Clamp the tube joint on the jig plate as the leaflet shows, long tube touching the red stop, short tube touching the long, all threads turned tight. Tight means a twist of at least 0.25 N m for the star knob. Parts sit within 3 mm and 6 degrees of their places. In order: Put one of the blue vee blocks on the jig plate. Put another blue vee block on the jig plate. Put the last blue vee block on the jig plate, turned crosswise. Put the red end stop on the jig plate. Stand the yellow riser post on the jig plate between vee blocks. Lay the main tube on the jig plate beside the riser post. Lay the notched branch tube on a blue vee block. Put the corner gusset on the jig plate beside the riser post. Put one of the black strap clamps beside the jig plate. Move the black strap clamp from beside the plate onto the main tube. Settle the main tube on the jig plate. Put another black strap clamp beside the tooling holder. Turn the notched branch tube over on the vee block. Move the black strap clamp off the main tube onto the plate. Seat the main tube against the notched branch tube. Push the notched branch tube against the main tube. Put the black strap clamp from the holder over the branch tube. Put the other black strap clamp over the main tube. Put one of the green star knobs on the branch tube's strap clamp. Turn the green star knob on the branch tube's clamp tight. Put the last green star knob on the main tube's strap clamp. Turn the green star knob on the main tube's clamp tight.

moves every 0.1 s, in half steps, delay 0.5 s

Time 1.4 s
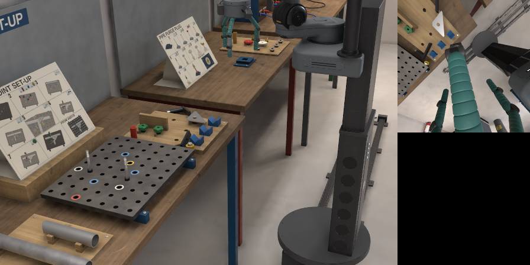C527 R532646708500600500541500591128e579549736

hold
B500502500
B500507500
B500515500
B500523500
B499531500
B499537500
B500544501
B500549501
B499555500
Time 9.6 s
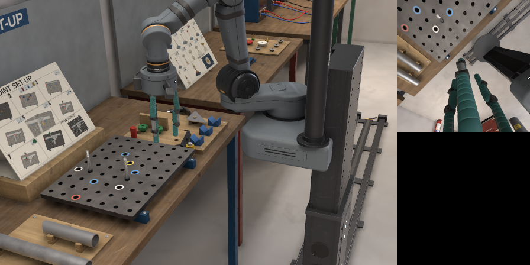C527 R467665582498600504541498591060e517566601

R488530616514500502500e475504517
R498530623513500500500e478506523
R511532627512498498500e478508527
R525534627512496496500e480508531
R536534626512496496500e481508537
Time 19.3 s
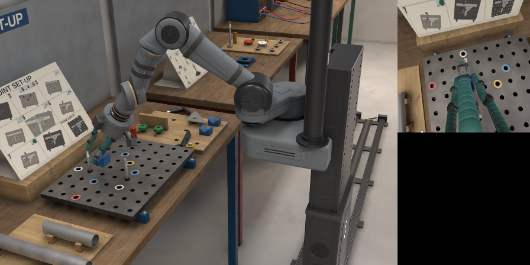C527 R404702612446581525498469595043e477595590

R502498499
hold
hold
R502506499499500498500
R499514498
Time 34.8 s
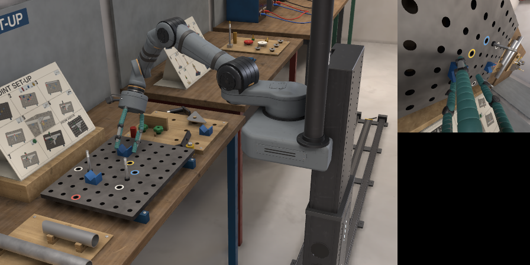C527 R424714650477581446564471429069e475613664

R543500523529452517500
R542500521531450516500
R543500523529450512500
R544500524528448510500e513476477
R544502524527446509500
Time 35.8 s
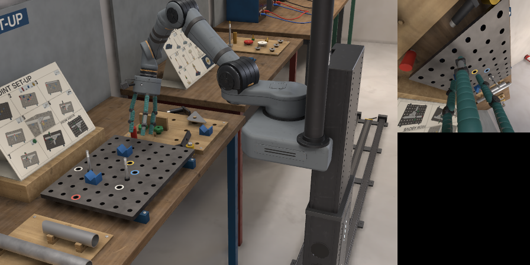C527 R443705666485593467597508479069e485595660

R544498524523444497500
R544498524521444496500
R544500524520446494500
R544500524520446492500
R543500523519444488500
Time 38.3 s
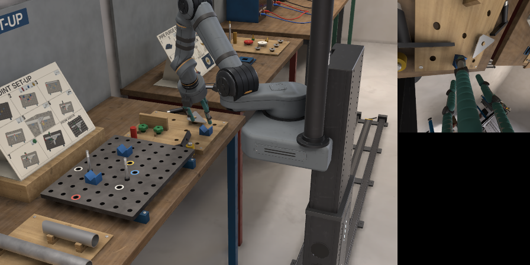C527 R497708698520587546438475574069e495588648

R502512508
R504526516
R506538524
R507542526
R507538523
R507530519
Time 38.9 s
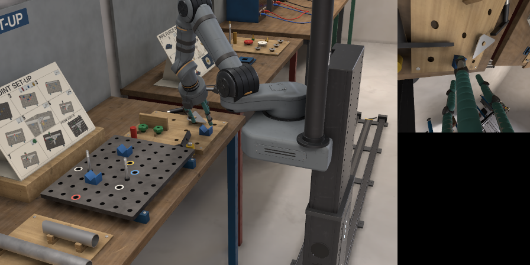C527 R497709699520586546438475574069e494590649

R506524512
R505516509
R502508504
hold
hold
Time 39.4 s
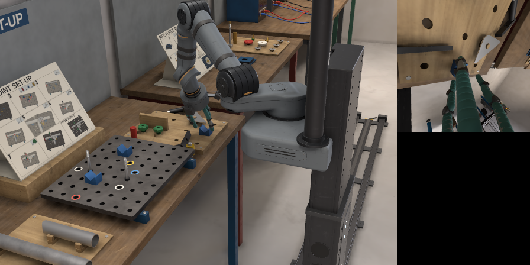C527 R499719705520586546438475575069e494599657

R500500500500500500472
hold
hold
hold
hold
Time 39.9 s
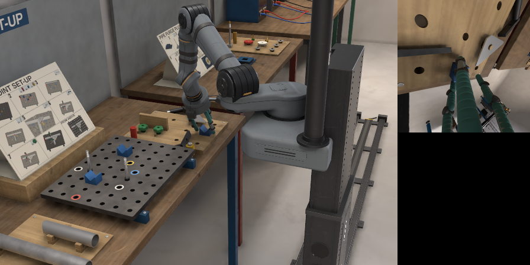C527 R500722706520586546438475574069e494601658

hold
hold
hold
R500496500
R500484500
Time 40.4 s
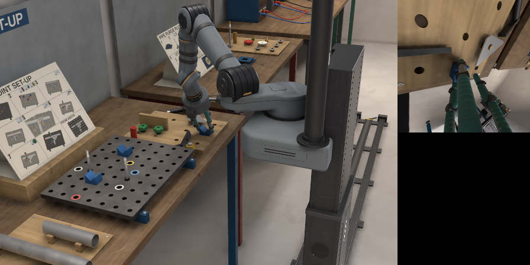C527 R500722706520586546438475574052e494601658

R500472500
R500470500
R500474500
R500484500
hold
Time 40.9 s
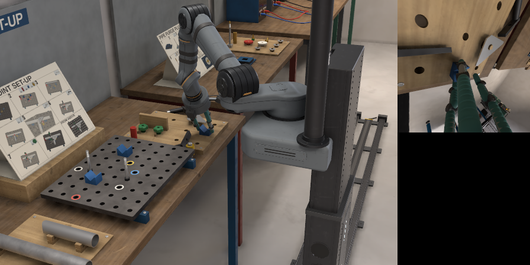C527 R500721706520586546438475575052e494600658

hold
hold
R500486500
R500476500
R502474499
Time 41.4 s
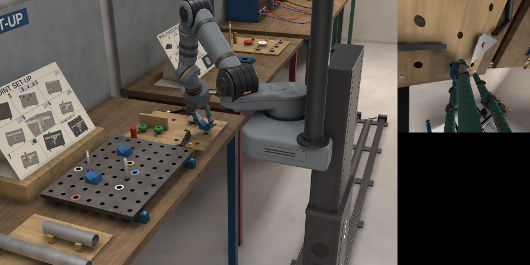C527 R500716706520586546438475574052e495596656

R499478498
hold
R500496500
hold
hold
hold
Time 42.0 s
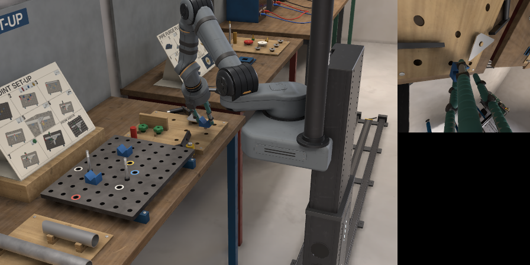C527 R500711706520586546438475574052e496591655

R497498499
R493496499500498500500
R487496500500496500500
R482494500502494499500
R476494501502494499500
R469492500500492500500
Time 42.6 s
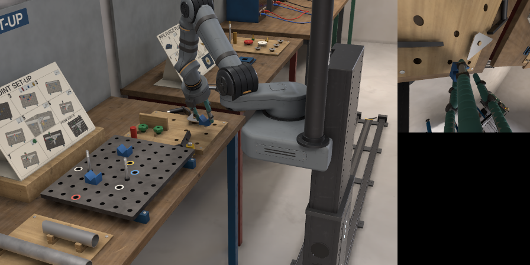C527 R500711706520586546438475574052e496591655

R462492500500490500500e485492497
R456490498502488499500e479492498
R452490498502486499500
R446488496500484500500
R442486492500484500500e479492490
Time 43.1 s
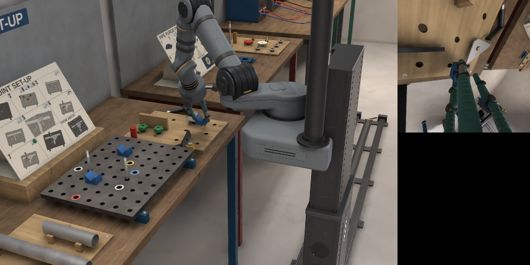C527 R494709706518586548434475571052e494591653

R440484488502482499500e477494487
R439486486502480499500e480492488
R436486481500480500500e482492487
R436484477500480500500e485490483
R435484470500478500500e486490482
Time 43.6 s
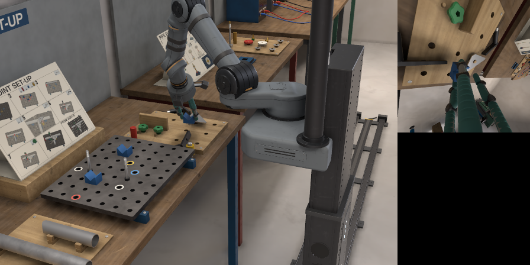C527 R480707705512586550425475562052e488589652

R437484465500476500500e490490480
R440484463498476501500e495490478
R442484458498476501500e498490479
R447484451500476500500e500492478
R450484447500474500500e503492476
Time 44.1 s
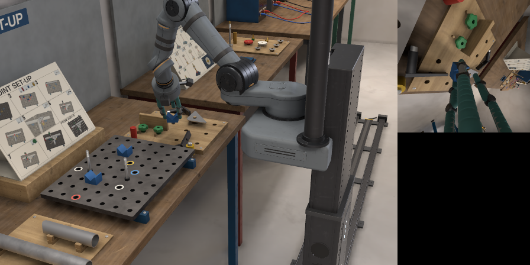C527 R463703699504585552415475546052e483587647

R455484442498472501500e508490476
R458484436497472499500e512490476
R460482431497470499500e516490474
R460480426498466501500e522488473
R463478420498464501500e526488473
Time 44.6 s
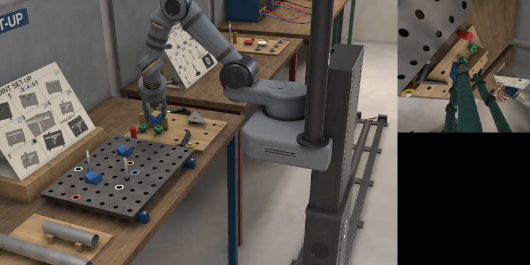C527 R449699687492585552407476526052e482585641

R470478416497464499500e527488475
R475476416497464499500e531488477
R479476416498464501500e534486478
R485478418498466501500e533490481
R492480419498468501500e535490484
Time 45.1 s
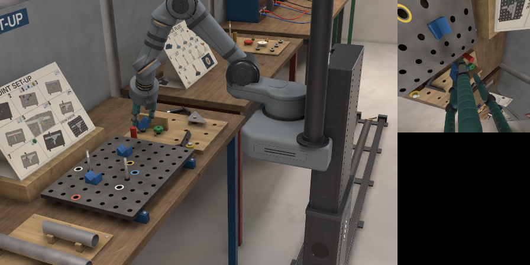C527 R438695668478586547403476498052e487582633

R496480423498470501500e533490485
R501480428498470501500e532490488
R505482432497472499500e528492490
R506484438497476499500e528492492
R509486448498480501500e523494493
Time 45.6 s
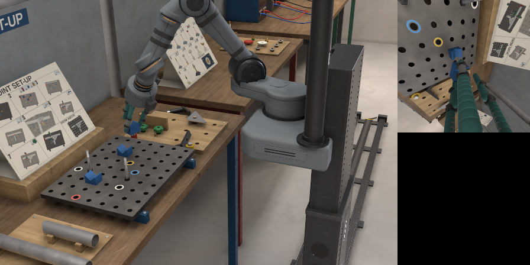C527 R433689646464586536409476467052e496579628

R508488455498482501500e523494497
R509490461500486500500e521494496
R509492469500488500500e513500495
R506492477500490500500
R504494487
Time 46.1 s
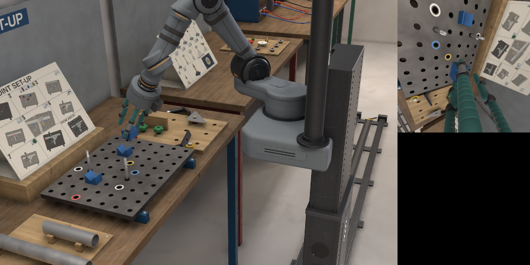C527 R435684628456586526419475447052e504576625

R503498492
hold
R500498500
hold
hold
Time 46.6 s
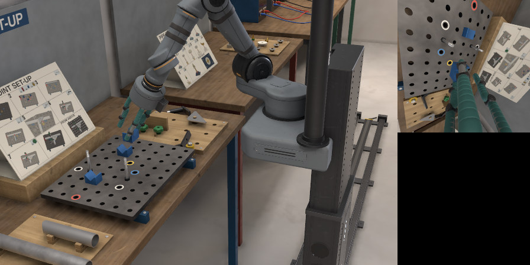C527 R437682621454586521425475439052e507576624

hold
R500510500
R500524500
R500548500
R501566497
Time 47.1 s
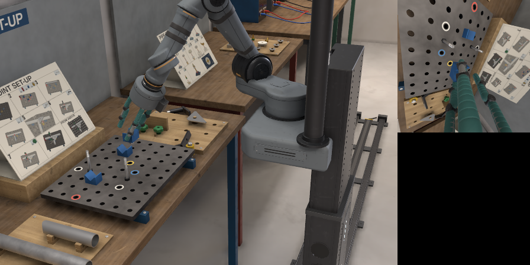C527 R437682620454586521425475439052e507576624

R502576499
R502572499498498501500
R502560499
R504546500
R503532501
R502520499
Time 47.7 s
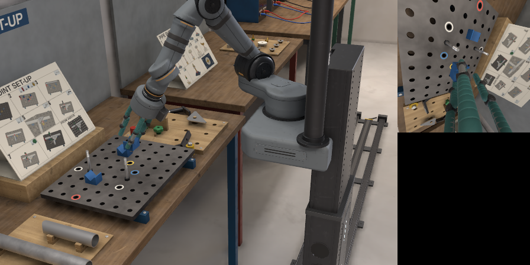C527 R436694620454586522425475439052e501584621

hold
hold
hold
hold
R500500500
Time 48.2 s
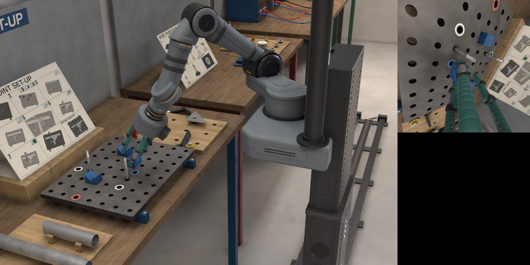C527 R436708620453586521425474439052e498594620

hold
hold
hold
R502506499499500498500
R502514499
R500516500
